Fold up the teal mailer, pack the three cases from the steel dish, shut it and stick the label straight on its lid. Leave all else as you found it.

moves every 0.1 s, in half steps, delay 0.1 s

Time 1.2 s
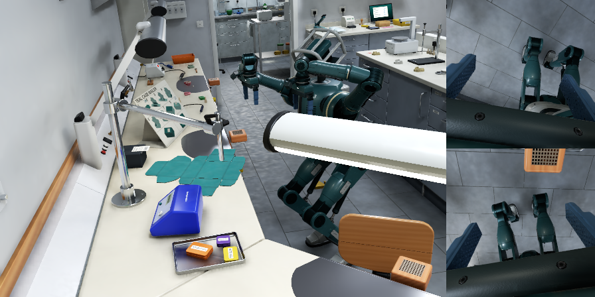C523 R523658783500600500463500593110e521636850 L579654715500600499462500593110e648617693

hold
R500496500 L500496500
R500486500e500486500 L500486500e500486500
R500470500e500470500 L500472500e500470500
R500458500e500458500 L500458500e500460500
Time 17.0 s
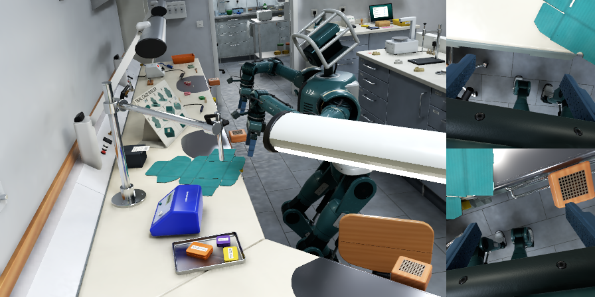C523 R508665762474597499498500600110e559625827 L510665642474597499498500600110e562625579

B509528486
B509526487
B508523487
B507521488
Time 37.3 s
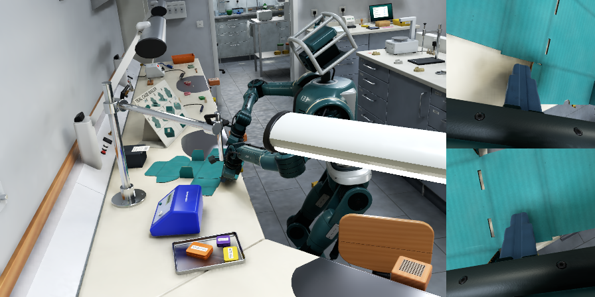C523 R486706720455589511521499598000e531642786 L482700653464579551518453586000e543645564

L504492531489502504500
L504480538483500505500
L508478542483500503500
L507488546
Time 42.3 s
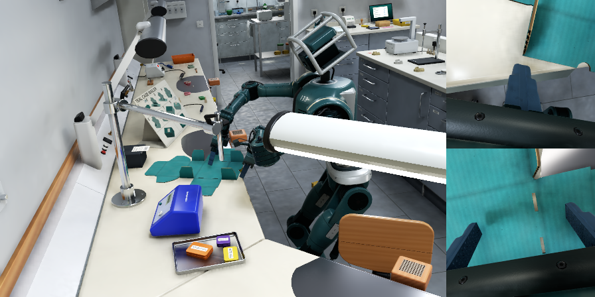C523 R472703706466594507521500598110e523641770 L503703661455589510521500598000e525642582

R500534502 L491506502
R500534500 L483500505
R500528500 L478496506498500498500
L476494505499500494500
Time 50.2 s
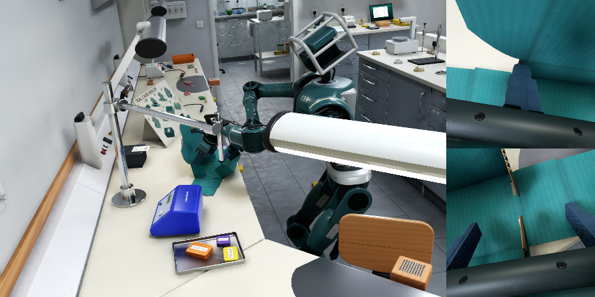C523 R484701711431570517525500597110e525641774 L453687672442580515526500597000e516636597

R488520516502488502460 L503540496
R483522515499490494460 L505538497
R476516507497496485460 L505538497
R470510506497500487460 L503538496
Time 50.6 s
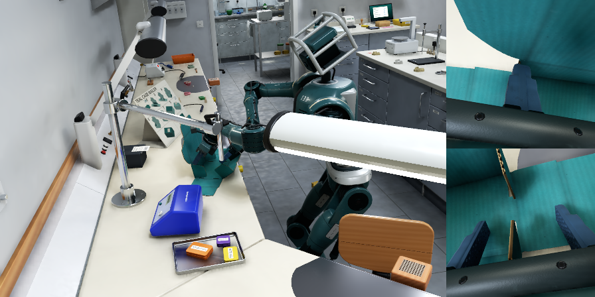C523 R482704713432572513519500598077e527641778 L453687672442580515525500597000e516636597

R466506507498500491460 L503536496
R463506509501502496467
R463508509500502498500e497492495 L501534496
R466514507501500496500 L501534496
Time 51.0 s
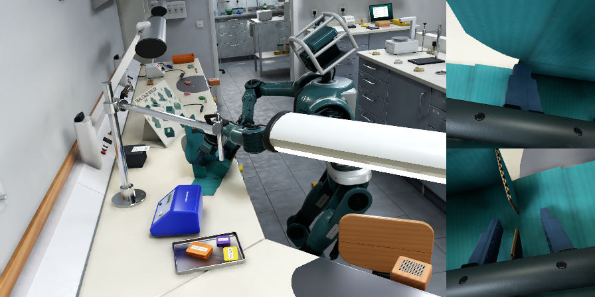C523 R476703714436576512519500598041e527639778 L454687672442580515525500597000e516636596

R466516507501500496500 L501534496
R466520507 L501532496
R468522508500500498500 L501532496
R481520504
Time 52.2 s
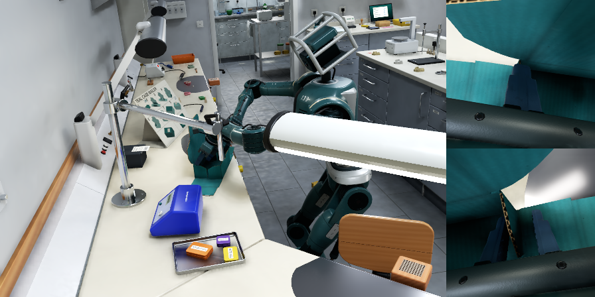C523 R465705716439578511518501598030e526640777 L455688672443581515526500597000e517636596

hold
hold
R502506500502500500470
R506506501
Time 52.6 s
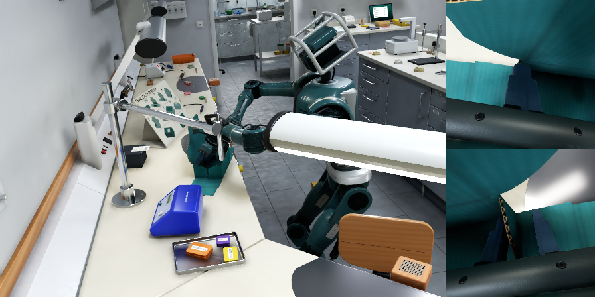C523 R465705716438578512518500598029e526640777 L455688672443581515526500597000e517636596

R504508501500500500500
L496526497
L496508497
L498490491499498494500
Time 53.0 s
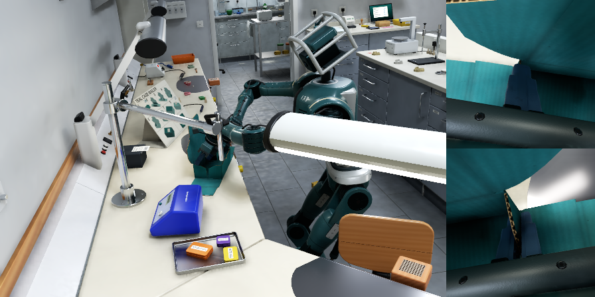C523 R466705715438578510517501599003e526640777 L455688672443581515526500597000e516636596

L506480462498494489500
L514478431497492485500e521478457
L518488416495492483500e527482450
L516498415495492485500e528488453
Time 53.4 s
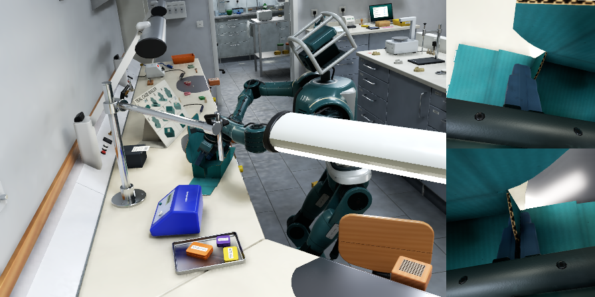C523 R465705716438578511518500598003e526640777 L458684659451587511521500598000e520632588

L504516421498494489500
L493532427499498494500
L488542430
L488546432
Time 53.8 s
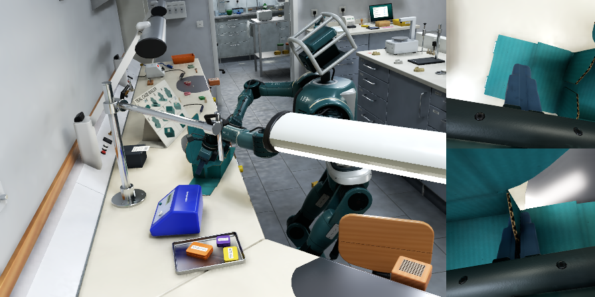C523 R465705716438578511518500598003e526640777 L457689643456589509519500598000e527634579

L488546432
L489542436
L492526460
hold
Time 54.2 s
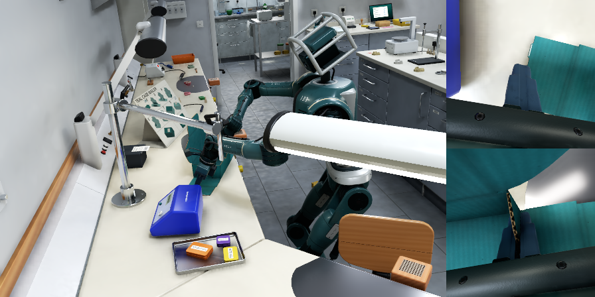C523 R465705716438578511518500598003e526640777 L455697630455589509518500598000e532638573

hold
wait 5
L500500502
hold
hold
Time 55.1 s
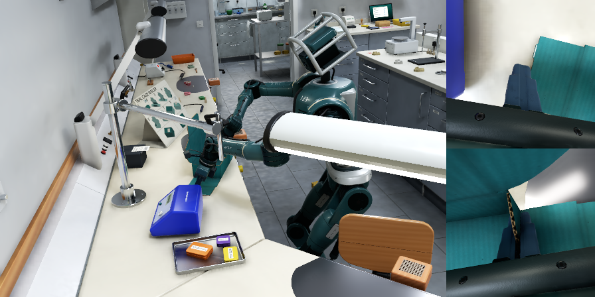C523 R465705716438578511518500598003e526640777 L455697630455589508518500598000e532638573

hold
L494522499500504500500e500500500
L490542498500506500500
L492544500500506500500
L495534503
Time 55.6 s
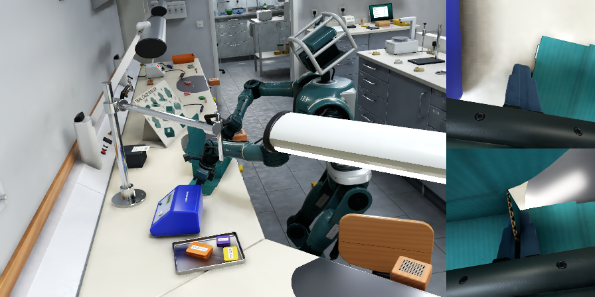C523 R465705716438578511518500598003e526640777 L454703630456589510521500598000e531640574

L500516510
L504508519
L506508528
L506506530
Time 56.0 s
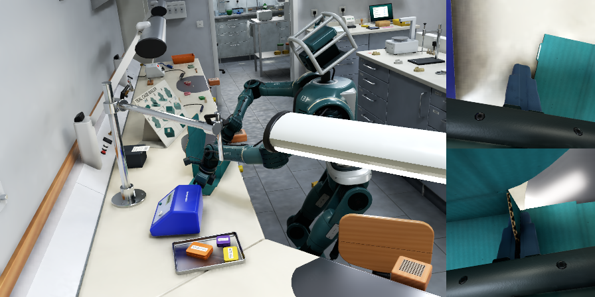C523 R465705716438578511518500598003e526640777 L454705631455589509521501598000e530641574

L503498523507502497500
L503490517515502495500
L501482515524500495500
L503478517527500496500
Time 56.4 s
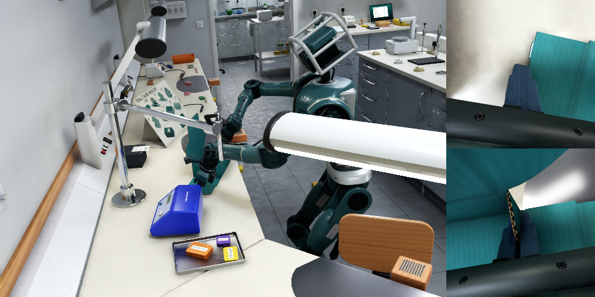C523 R465705717438578512519500598003e526640778 L455703634457589514522495597000e531641574

L502474521527502496500
L503472525524502495500
L506472530515500495500
L506472538
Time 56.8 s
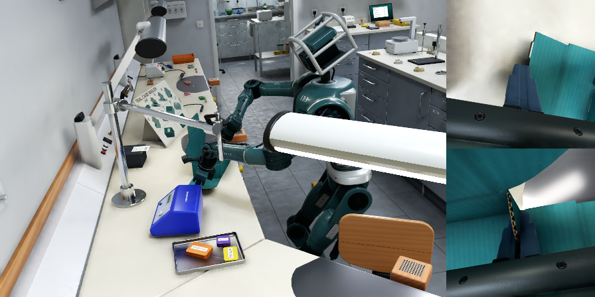C523 R465705717438578512519500598003e526640778 L455697636460587529521478595000e533641571

L506482550504502499500e485488515
L506494558
L507510553504502499500
L506518542504500499500
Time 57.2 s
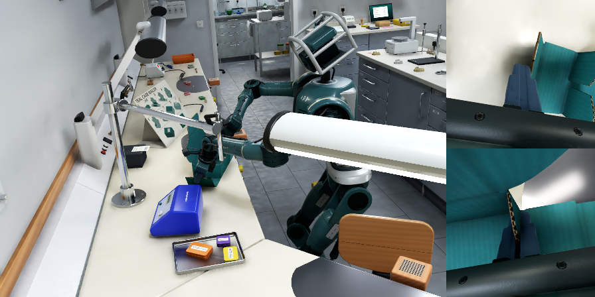C523 R465705717438578512519500598003e526640777 L456694645460586531521476595000e530639575

L501534527
L499548516
L498542512
L500528512495502497500
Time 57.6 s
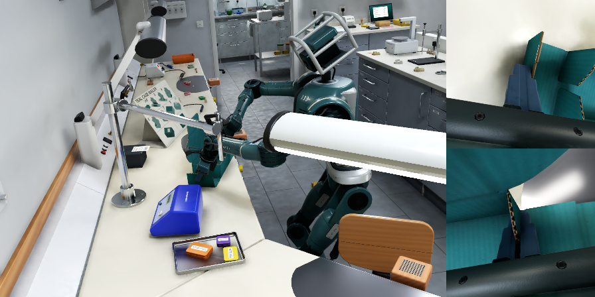C523 R466705717439578513520500598003e526640777 L457695649459585533521474594000e529641576

R499512494 L501516515490502498500
L502502521486502499500
L501488527483500503500
L502474529480500506500e475470532
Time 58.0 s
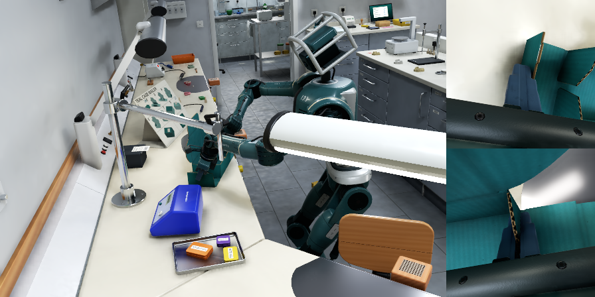C523 R466705717438578513520500598003e526640778 L457694651459588525521482596000e525639580

L502464529476500507500
L503466527476500505500
L500478518485500503500
hold
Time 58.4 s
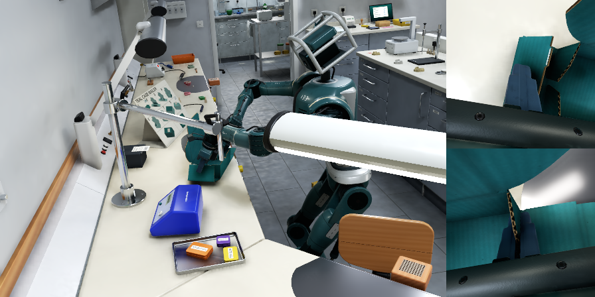C523 R466705717438578512519500598003e526640777 L458688657456589511522499598000e521632587

hold
L498500500500500500500
L500498502500500500540
L501492506500502500540
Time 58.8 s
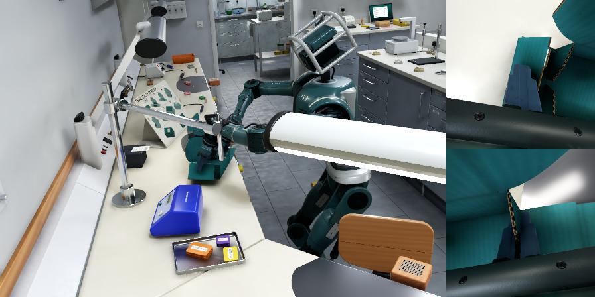C523 R466705717438578512519500598003e526640778 L458687657456589510521500598000e521632588

L500484510500502500540
L501482513500500500540
L502484511500500500533
L501486513
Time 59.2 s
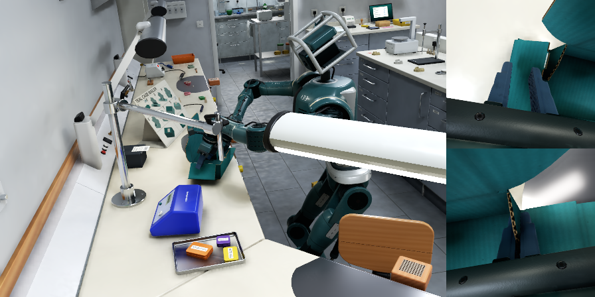C523 R465705717438578512519500598003e526640777 L459684659455589510522500598032e520631589

L501490515
L502494519
L503498525502498498500
L505504536511500496500
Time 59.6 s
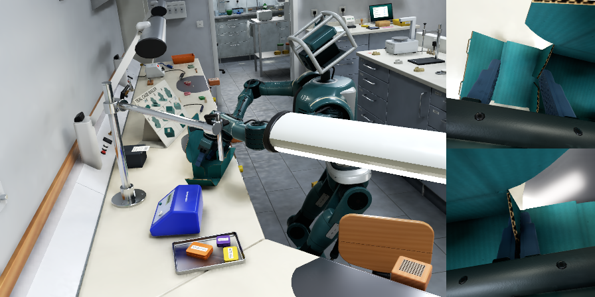C523 R465705717438578512519500598003e526640777 L460682662455589510522500597051e519630591

L508514542519500496500
L508520540527500496500e500518498
L504522538532500494500
L498524530527498497500
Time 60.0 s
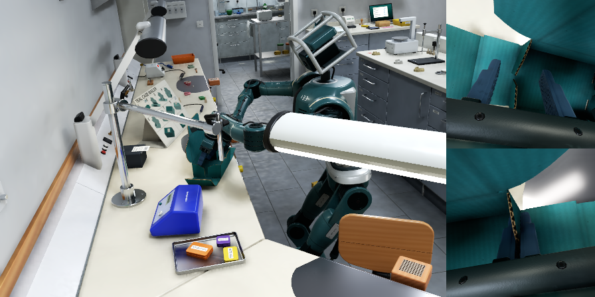C523 R465705717438578512519500598003e526640778 L461684672458588524522484596051e519634591

L495530525520498502500
L492534517502500509500
L488538510483500513500
L486538507472498517500
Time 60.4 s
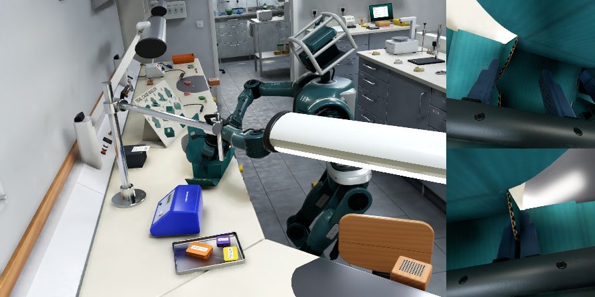C523 R465705717438578512519500598003e526640778 L460691676455584531522477595051e517638594

L485534505470498516500
L491520502
L496508499493500503500
hold
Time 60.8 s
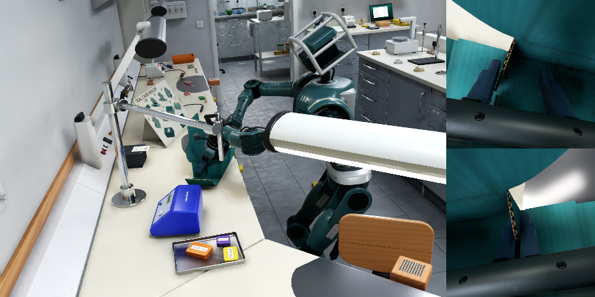C523 R465705717438578512519500598003e526640778 L458696677448584517522494597051e515639600

hold
L495508497495500503460
L492514490491500506460
L493512486493500505460
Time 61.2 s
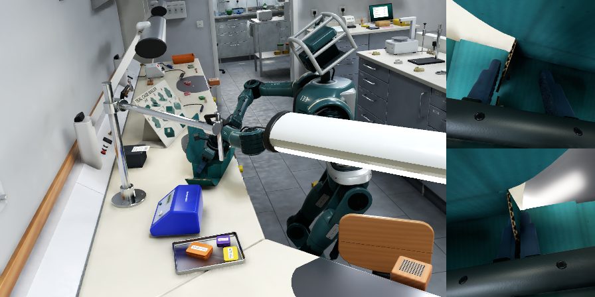C523 R465705717438578512519500598003e526640778 L457698676446583514522498597042e515639601

L495506485
L495504483
L495502483
L496500489
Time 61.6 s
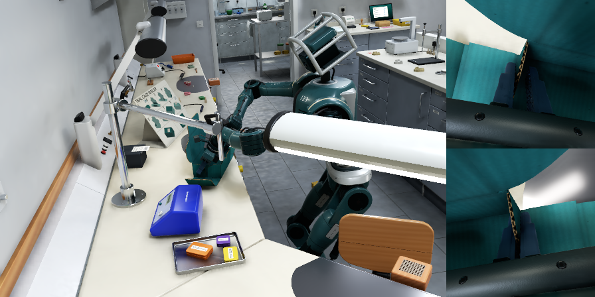C523 R465705717438578512519500598003e526640778 L456699673445583512522500597006e515639598

L498502491
L495514493
L495526493e500506502
L497536493
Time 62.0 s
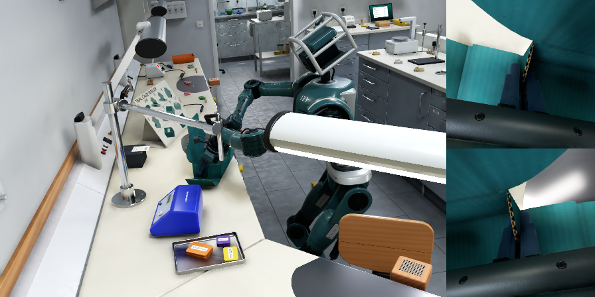C523 R465705717438578512518500598003e526640777 L456699672445582514523499597005e516640598

L498538491
L498538491
L498540491
L498534491
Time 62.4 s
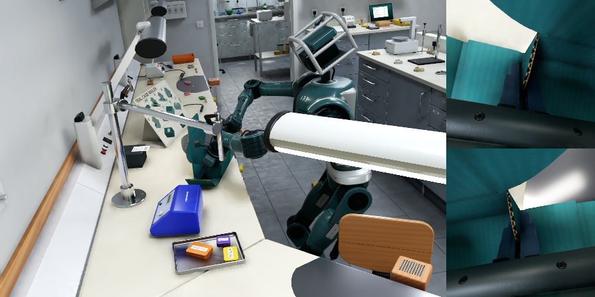C523 R465705717438578511518500598003e526640777 L456704672445582514523499597005e516642598

hold
hold
hold
L497522493498498500511
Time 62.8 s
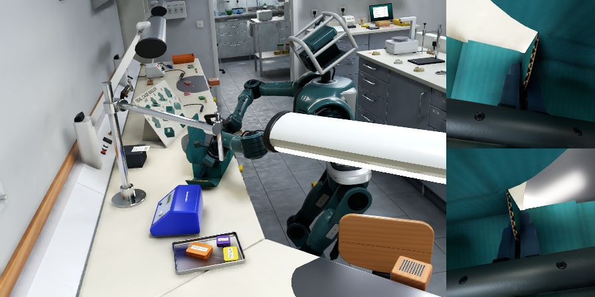C523 R465705717438578511518500598003e526640777 L456704672445582514523499597005e516642598

L499512496
L498502500500500500500
L501494506
L502486519502500502500
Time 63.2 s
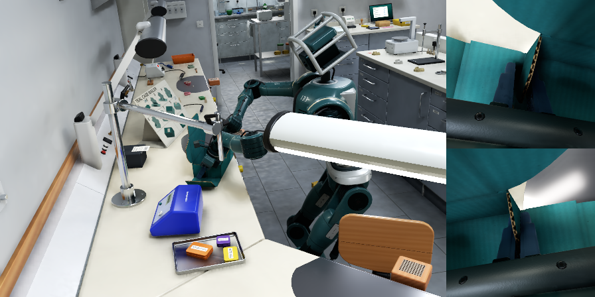C523 R465705717438578511518500598003e526640778 L456703672446583514523499597016e516642598

L503482527
L503476525e492480519
L504466521e496478511
L506454511e497474504
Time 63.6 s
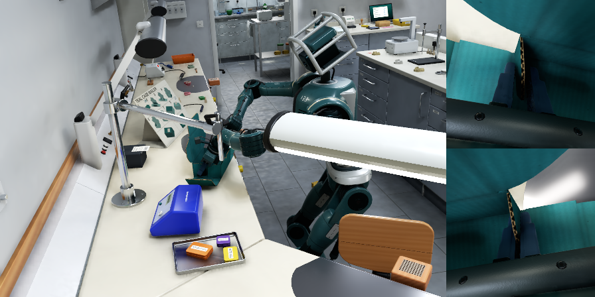C523 R465705717438578511519501598003e527640778 L457699676445582513523499597017e514639601

L508444502
L509440488502502498500
L508444471503500495500
L506468450504500489500
